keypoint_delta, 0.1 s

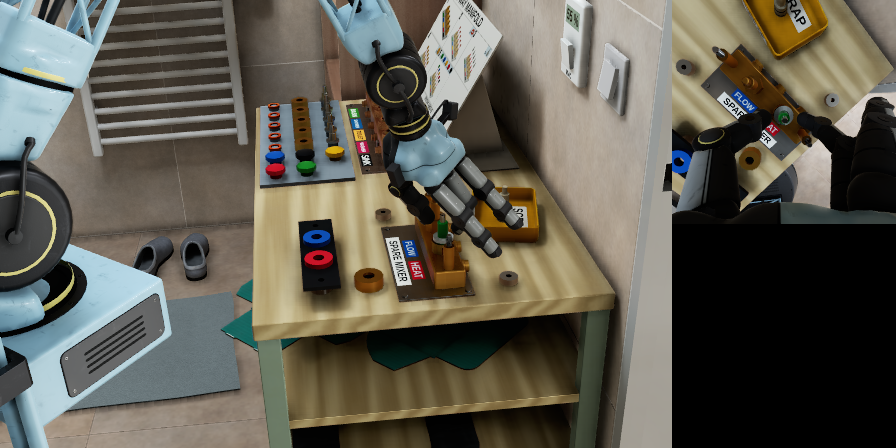R 124 629 1168, 26 94 23, 74 -4 -67, 34, tips 0 -29 175, 30 111 168, 0 28 178, -30 112 167. Camera 724, -3 47 88, 100 6 0

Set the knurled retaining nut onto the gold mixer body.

R491477502486504509510502475t500489501i500509493m500510500r500509493
